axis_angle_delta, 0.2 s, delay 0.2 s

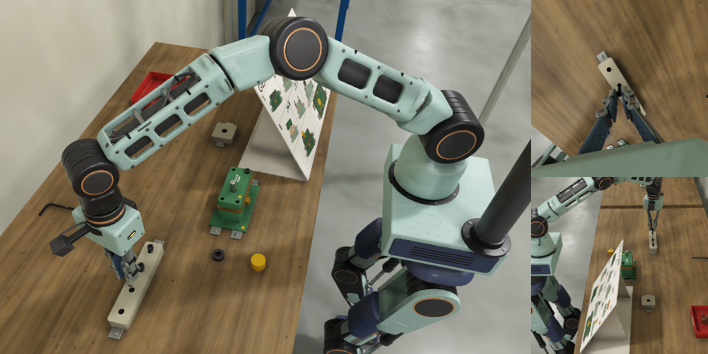R 582 325 92, 1 1 -100, 96 -30 1, 11. Base. Camera 254 703 822, 12 -68 -72, -98 -21 3

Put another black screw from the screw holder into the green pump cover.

position: -1.9 -3.5 6.9; rotation: -0.04 0.02 -1.00 4.7; gripper: 0.0
base: 0.0 0.0 0.0
